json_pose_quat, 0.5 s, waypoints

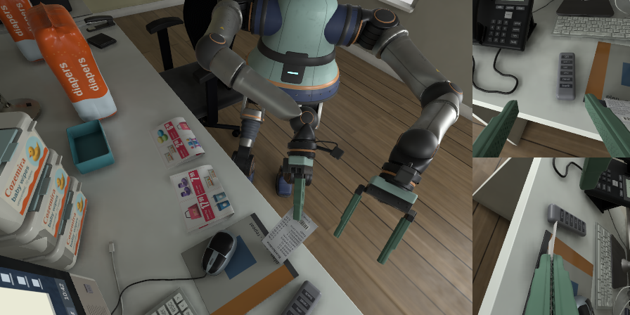R 635 48 92, 80 10 -59, 57 -42 70, 2. L 703 164 142, 72 -32 -61, -41 -91 -1, 80. Camera 944 -69 645, -63 -8 -77, -18 98 4
{"right": {"position": [0.635, 0.048, 0.092], "rotation": [0.204, 0.740, 0.499, 0.401], "gripper": 0.002}, "left": {"position": [0.703, 0.164, 0.142], "rotation": [0.090, 0.877, -0.192, 0.431], "gripper": 0.080}}

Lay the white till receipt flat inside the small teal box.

{"right": {"position": [0.635, 0.007, 0.149], "rotation": [0.082, 0.819, 0.438, 0.362], "gripper": 0.006}}
